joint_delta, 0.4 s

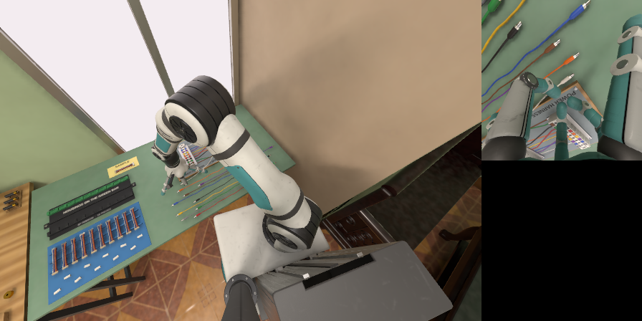R joints -41 39 106 0 35 26, 452 337 55, 0 0 -100, 97 25 0, 17, tips 0 -16 133, 113 -36 129, 10 14 133, -10 13 133, -112 -37 129. Torso joints 701. Base. Camera 7 169 832, 50 -16 -85, -29 -96 0

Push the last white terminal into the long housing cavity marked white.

R476528541401369610499t500500500i499500501m499500500r500500500l500500500 B500500500
